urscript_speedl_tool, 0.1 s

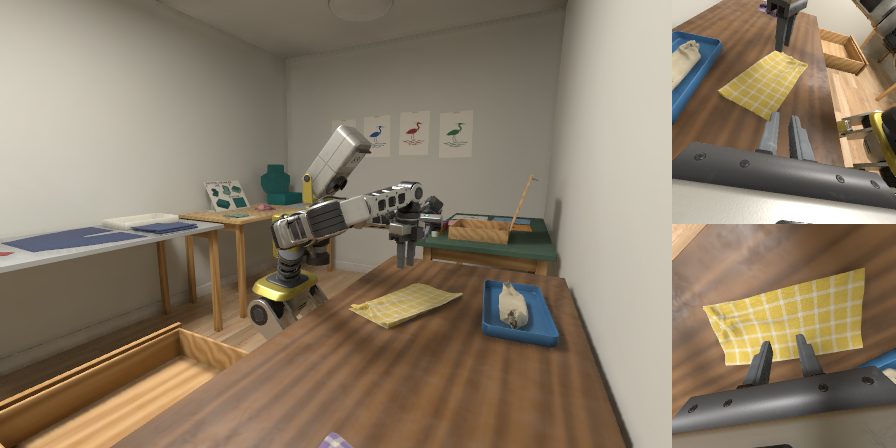R 206 280 963, -2 100 0, 75 1 66, 34. L 308 258 1202, -42 50 -75, -87 0 49, 15. Base. Camera 1203, 0 17 99, 100 0 0

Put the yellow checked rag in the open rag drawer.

speedl(in_tool([-0.001, 0.004, 0.009, 0.00, 0.00, 0.00]), a=5) # right
rq_move(112) # right
speedl(in_tool([0.000, 0.000, 0.000, 0.00, 0.00, 0.00]), a=5) # left
rq_move(220) # left
set_base([0.000, 0.000, 0.00])
